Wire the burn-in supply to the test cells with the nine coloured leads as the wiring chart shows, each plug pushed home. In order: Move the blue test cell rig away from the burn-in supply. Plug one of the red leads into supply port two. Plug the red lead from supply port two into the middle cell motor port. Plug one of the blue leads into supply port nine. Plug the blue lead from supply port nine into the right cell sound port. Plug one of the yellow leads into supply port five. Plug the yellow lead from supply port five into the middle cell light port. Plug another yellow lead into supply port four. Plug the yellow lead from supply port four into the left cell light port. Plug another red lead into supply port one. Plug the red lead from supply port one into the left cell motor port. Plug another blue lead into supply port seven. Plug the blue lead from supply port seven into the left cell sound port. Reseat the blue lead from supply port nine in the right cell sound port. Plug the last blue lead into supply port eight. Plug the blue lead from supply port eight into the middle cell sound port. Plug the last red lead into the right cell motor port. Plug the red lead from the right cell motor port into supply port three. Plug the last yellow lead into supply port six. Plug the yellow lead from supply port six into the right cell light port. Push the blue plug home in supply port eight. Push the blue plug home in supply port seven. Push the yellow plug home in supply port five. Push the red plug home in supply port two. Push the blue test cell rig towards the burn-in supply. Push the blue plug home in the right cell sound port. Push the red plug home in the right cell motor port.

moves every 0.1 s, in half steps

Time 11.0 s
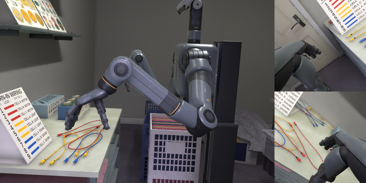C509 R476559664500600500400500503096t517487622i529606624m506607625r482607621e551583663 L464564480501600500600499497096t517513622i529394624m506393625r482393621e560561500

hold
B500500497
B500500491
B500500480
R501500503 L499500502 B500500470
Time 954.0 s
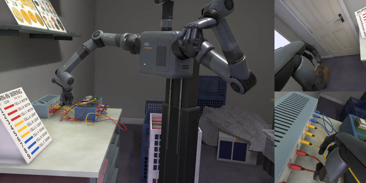C509 R381602723470595490520517596011t517528607i526565609m506544575r487540567e438488733 L549500516484598489580519557010t518472607i526435609m506456575r487460567e618530564

hold
hold
hold
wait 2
R502502501
hold
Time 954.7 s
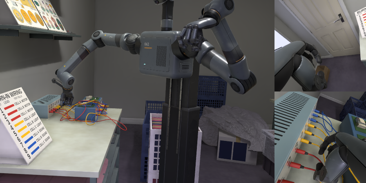C509 R381602723471595490521517596011t517527607i526565609m506544575r487540567e438488733 L549500516484598489580519557010t518472607i526435609m506456575r487460567e618530564

hold
hold
R484502491500504500500
R468504483498508499500t500504499i500497499m500500499r500500499e481516475
R460506477498508499500t500502500i500498500m500500501r500500501
R460508477498508499500t500502499i500498499m500499500r500499500
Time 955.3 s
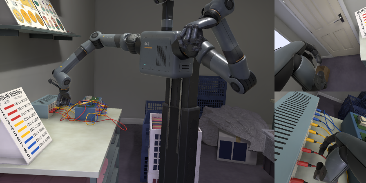C509 R375603720471595490525517595008t517530607i525564608m506544574r487540566e435491729 L549500516484598489580519557010t518472607i526435609m506456575r487460567e618530564

R470514484500508500500t501506498i500494498m500500498r500500498
R478516490500506500500t500499500i500500501m500501500r500500499
R489518495t500503499i500496499m500500499r500501499
R497518498t499498502i500502502m500500502r500500502
R500518500t500501500i500498499m500499500r500500501
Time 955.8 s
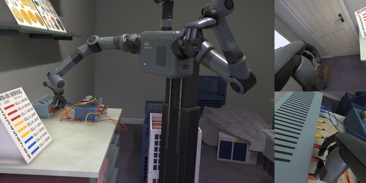C509 R370608717471595491529517594004t518532606i525560608m506544574r487541566e432497724 L549500516484598489580519557010t518472607i526435609m506456575r487460567e618530564

R500518500t500498501i500502501m500500501
Rt500499501
hold
R499500502i500502501
Rt500503500i500498501
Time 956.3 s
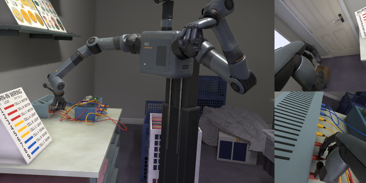C509 R370610717471595492529517594006t517531608i525561608m506544575r487540566e432499723 L549500516484598489580519557010t518472607i526435609m506456575r487460567e618530564

Rt500505500i500496501
Rt500505500
Rt500504500i500495500
Rt500503500i500501500
Rt500500499i500497498
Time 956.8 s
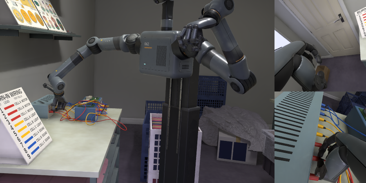C509 R370610717471595492529517594000t517535608i525558610m506544575r487540566e432499723 L549500516484598489580519557010t518472607i526435609m506456575r487460567e618530564

Rt501505496i499493495m500500497r500500498
Rt501503497i500493496r500500497
Rt501505498i500493497m500500497
Rt501506497m500500497r500500497
Rt501507497i499493497m500500497r500500497
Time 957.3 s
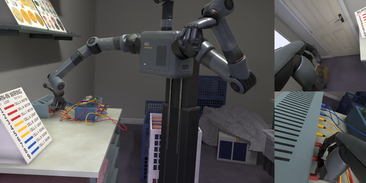C509 R370610717471595491529517594000t517535607i525557609m506544571r487540563e432499723 L549500516484598489580519557010t518472607i526435609m506456575r487460567e618530564

Rt501508497i499492496m500500497
Rt501509496m500500497r500501498
Rt501510496i499491495r500501498
hold
Rt502511495i499489494m500500498r500501498
R498500499
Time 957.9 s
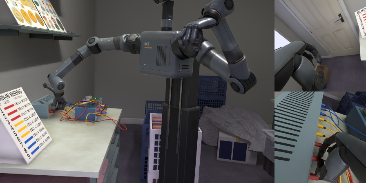C509 R370610717471595491529517594000t517535608i525557609m506544567r487542559e432499723 L549500516484598489580519557010t518472607i526435609m506456575r487460567e618530564

Rt502512494i499488493
hold
Rt502513493i499487492m500501498r500500499
hold
R497500498
R492500497
R488500497t503513493i499486491r500501499
R487500498
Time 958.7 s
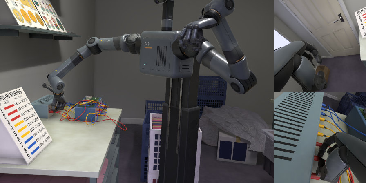C509 R369610717471595492529517594000t515536607i525557610m506545564r486543557e432500723 L549500516484598489580519557010t518472607i526435609m506456575r487460567e618530564

R486500500
hold
hold
R491500499
Rt503506498i500492496
Rt499500500i500499500
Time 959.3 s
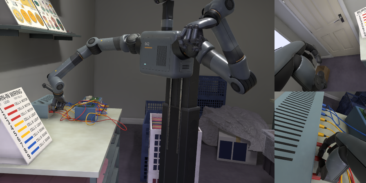C509 R369610717471595492529517594000t515537607i525557610m506545564r486543557e432500722 L549500516484598489580519557010t518472607i526435609m506456575r487460567e618530564

Rt500499500i500501500
Rt500498500i500502500
Rt500497500i500502500
Rt500497500i500503500
hold
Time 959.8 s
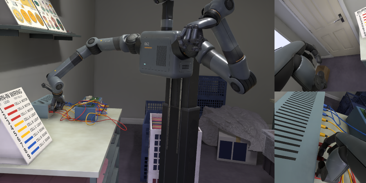C509 R368610717471595491529517594003t514534607i525560610m506545564r486543557e431500722 L549500516484598489580519557010t518472607i526435609m506456575r487460567e618530564

Ri500502500
Ri500502500
hold
R501494503
R502482504
R504474505t501495500i500505500m500499504r500499503
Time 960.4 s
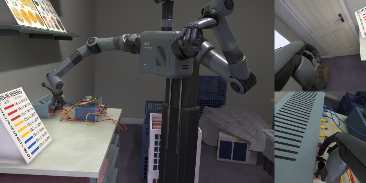C509 R368608717471595492529517594005t514533607i525562609m506545564r486543557e432499723 L549500516484598489580519557010t518472607i526435609m506456575r487460567e618530564

R511474505500498500500t502495501i500503500m500500506r500498506
R527478511502494501500m500500506r500497507
R545484519502490501500t502498501m500500506r500498506
R552490523502490501500m500499505r500499504
R547492523503492499500r500500503
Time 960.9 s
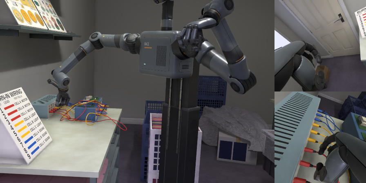C509 R376603721470595491523517596011t517528608i526565609m506544573r487540565e436490730 L549500516484598489580519557010t518472607i526435609m506456575r487460567e618530564

R531494514501494498500m500500502
R513498506
hold
hold
hold
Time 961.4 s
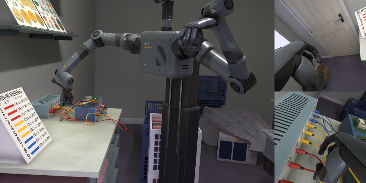C509 R381602723471595490521516597011t517528608i526565609m506544574r487540567e438488733 L549500516484598489580519557010t518472607i526435609m506456575r487460567e618530564

R500470500504504501500
R501436498509508501500
R508406491513512499500
R524390480514514497500
R550398462510510500500
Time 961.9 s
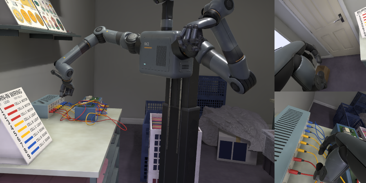C509 R383584721471596501528508596011t517528608i526565609m506544574r487540567e442480736 L549500516484598489580519557010t518472607i526435609m506456575r487460567e618530564

R575420447506504499500
R592440439502498497500
R599456440502492497500
R597474447503486495500
R591492458505482493500
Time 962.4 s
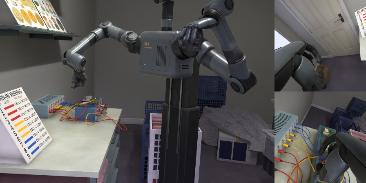C509 R407568706472596503524504597011t517528608i526565609m506544574r487540567e449472741 L549500516484598489580519557010t518472607i526435609m506456575r487460567e618530564

R586506467506478495500
R582516472506474495500
R583522474506470495500
R583524477506470495500
R582524476506470495500
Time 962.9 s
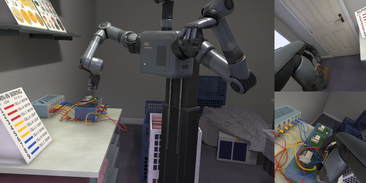C509 R431572699476597502498498600011t517528608i526565609m506544574r487540567e447475739 L549500516484598489580519557010t518472607i526435609m506456575r487460567e618530564

R579522477506472495500
R555516484502480497500
R527508492501490498500
R517506492501494498500e482498480
R516506494501494498500e476486464
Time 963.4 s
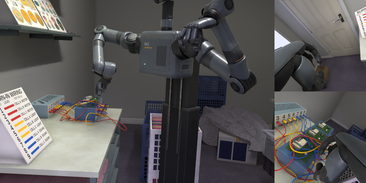C509 R444576695478598500482496598011t517528608i526565609m506544574r487540567e441480735 L549500516484598489580519557010t518472607i526435609m506456575r487460567e618530564

R513504495503494499500e472478459
R515504496503494499500e472478452
R513502499e479480456
R506500502503498499500e486484474
Re494494491
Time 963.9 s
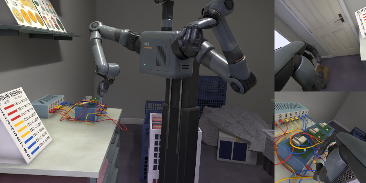C509 R447577694479598501477494597011t517528608i526565609m506544574r487540567e435475724 L549500516484598489580519557010t518472607i526435609m506456575r487460567e618530564

R501500503500500500500
hold
R500500500
hold
Rt514507503i501511505m500500508r500500502
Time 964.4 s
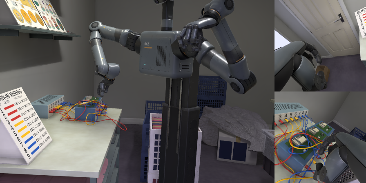C509 R447577694479598501478494597011t517528608i526565609m506544574r487540567e435475724 L549500516484598489580519557010t518472607i526435609m506456575r487460567e618530564

Rt537524500i503533509m500514534r500501518
Rt547543488i506564496m500559550r498530548
Rt536556473i507564483m500601523r494581544
Rt506557465m500592498r491600513
Rt490539474i502516489m500553480r493575487
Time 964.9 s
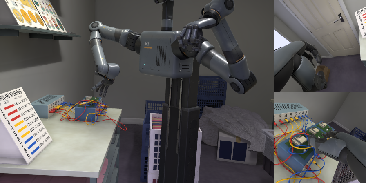C509 R447577694479598501478494597035t571583587i533637602m506633618r482608619e435475724 L549500516484598489580519557010t518472607i526435609m506456575r487460567e618530564

Rt489518488i500503497m500513491
Rt494502501i498481513m500492506r500504497
Rt500488512i493430515m500443518r503469516
Rt494477520i492406482m500402491r508418508
Rt482468522i494425451m500407452r508402467
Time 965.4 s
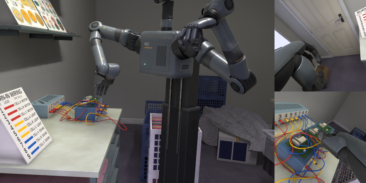C509 R447577694479598501477494597000t559592585i526575615m506592625r482606619e435475724 L549500516484598489580519557010t518472607i526435609m506456575r487460567e618530564

Rt480474516m500447444r505431442
Rt484483509m500487464r501474452
Rt493496501
Rt497497501m500500494r500500494
R501504498m500501495r500501495
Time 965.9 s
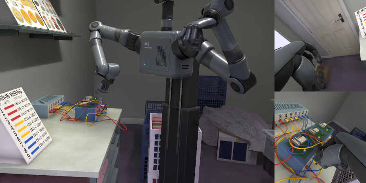C509 R447577694479598501477494597000t540567601i525542566m506539568r487536563e435475724 L549500516484598489580519557010t518472607i526435609m506456575r487460567e618530564

R504522498499502494500
R507542497500504490500t498499501i500500499e484524482
R508552496498504489500t498500500
R511556495498504489500
R508556496498504489500
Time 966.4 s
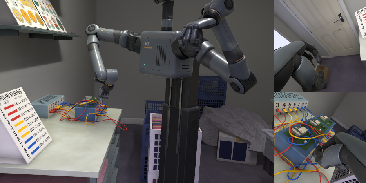C509 R450588694486599501480496598000t538564602i525542565m506540565r487537559e430481717 L549500516484598489580519557010t518472607i526435609m506456575r487460567e618530564

R507554497497504491500
R506546499499502494500
R504538498499500497500
R501534498
R500534500t499500500i500500499
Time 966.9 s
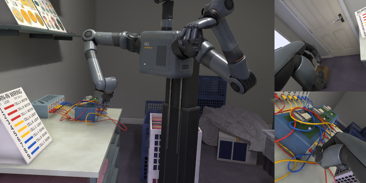C509 R451600693491600500482498598000t538564602i525542565m506540565r487537559e427489710 L549500516484598489580519557010t518472607i526435609m506456575r487460567e618530564

R500530500
R500524500
R500514500
hold
hold
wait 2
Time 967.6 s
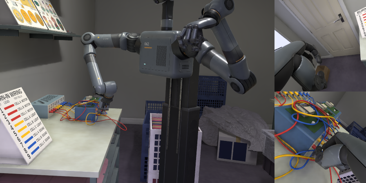C509 R451605693491600500482498598000t538564602i525543565m506540565r487537559e426493708 L549500516484598489580519557010t518472607i526435609m506456575r487460567e618530564

Rt499501499
hold
R501500503
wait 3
R493498500
R486498500
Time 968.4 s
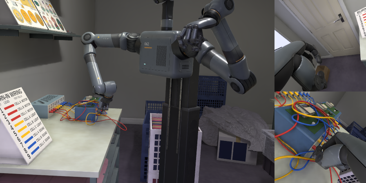C509 R450605693491600500482498598000t538564602i525543565m506540565r487537559e426492708 L549500516484598489580519557010t518472607i526435609m506456575r487460567e618530564

R483500500
R483500500
R482500502
R480500501
R476500500
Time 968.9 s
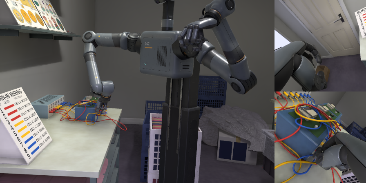C509 R447605693491600501482498598000t535562603i525543564m506540565r487537559e426491710 L550500516484598489580519557010t518472607i526435609m506456575r487460567e618530564

R468502500
R464504500t502503498e501488503
R461504500e500486500
R461504500500498500500t505504498e501488506
R460504502
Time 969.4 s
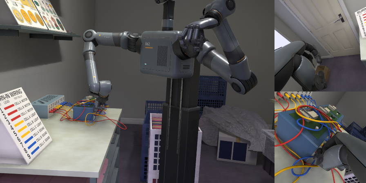C509 R444604694492600501483498599000t534561604i525543564m506540565r487537559e427489710 L550500516484598489580519557010t518472607i526435609m506456575r487460567e618530564

R458504501t506505497
R457504502t506506496
R457506502t505507495
R458506501t505508494
R464504502t505509494
